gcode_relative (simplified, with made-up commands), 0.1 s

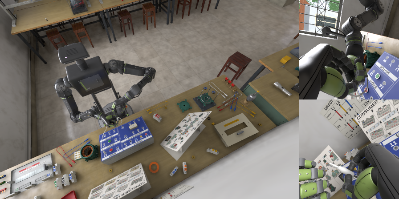R 478 90 1054, 26 96 -14, 96 -26 -1, 0, tips 17 35 106, 19 55 107, 7 45 63, -10 43 56, -22 42 51. L 429 112 1095, 47 -44 -77, 46 86 -21, 26, tips 15 -26 124, 21 -66 125, 4 -67 125, -12 -67 122, -28 -69 109. Base. Camera 950 167 2018, -48 19 -86, 43 90 -4

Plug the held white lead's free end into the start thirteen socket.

T1 G91 G1 X0.0 Y0.0 Z0.0 A0.0 B0.0 C0.0 S0.3
T2 G91 G1 X5.7 Y-4.6 Z-5.1 A-0.4 B-1.3 C0.3 S25.5
